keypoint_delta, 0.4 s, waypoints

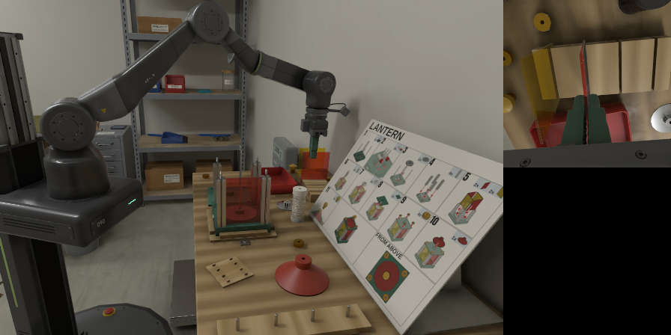R 207 292 1001, 0 100 0, 6 0 -100, 2. Base. Camera 406, 1 32 95, 100 -3 0

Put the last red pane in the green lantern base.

R487398489501500495501500504 B500500500
